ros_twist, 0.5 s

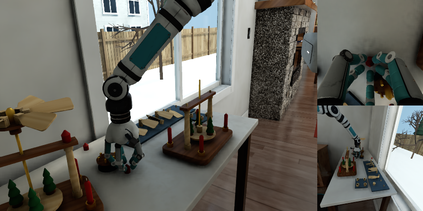R 629 334 32, -1 0 -100, 100 0 -1, 28, tips 0 -24 146, 20 -7 145, 12 17 145, -12 17 145, -20 -7 145. Base. Camera 233 820 423, 46 -83 -31, -88 -46 -5

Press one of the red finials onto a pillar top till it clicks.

twist: {linear: {x: 0.000, y: 0.001, z: -0.019}, angular: {x: 0.00, y: 0.00, z: 0.00}}
gripper: {position: 0.033}
thumb: {thumb_x: 0.000, thumb_y: 0.004, thumb_z: 0.000}
index: {index_x: -0.006, index_y: 0.002, index_z: 0.000}
middle: {middle_x: -0.002, middle_y: -0.003, middle_z: 0.000}
ring: {ring_x: 0.004, ring_y: -0.006, ring_z: 0.000}
little: {little_x: 0.003, little_y: 0.001, little_z: 0.000}
cmd_vel: {linear: {x: 0.000, y: 0.000}, angular: {z: 0.000}}
